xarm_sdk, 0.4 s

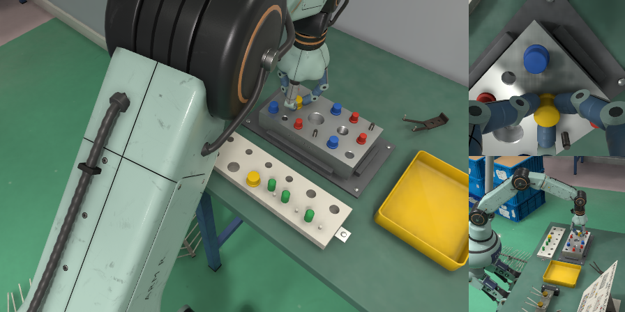R 559 136 60, 1 1 -100, 96 27 1, 17, tips 0 -16 145, 14 8 145, -16 9 145. Base. Camera 95 -108 591, 42 39 -82, 65 -76 -2
arm.set_servo_cartesian([559.1, 136.1, 59.6, 179.5, -0.3, 105.8])
arm.set_gripper_position(101)
arm.move_thumb(0.0, -15.6, 145.0)
arm.move_index(13.5, 8.1, 144.7)
arm.move_middle(-15.6, 8.7, 144.7)
base.move(0.0, 0.0, 0.0)

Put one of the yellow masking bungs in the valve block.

arm.set_servo_cartesian([558.4, 136.1, 62.9, 179.9, -0.4, 105.8])
arm.set_gripper_position(15)
arm.move_thumb(0.0, -2.6, 138.6)
arm.move_index(-3.0, -0.9, 135.5)
arm.move_middle(1.5, -0.9, 135.5)
base.move(0.1, 0.0, 0.0)
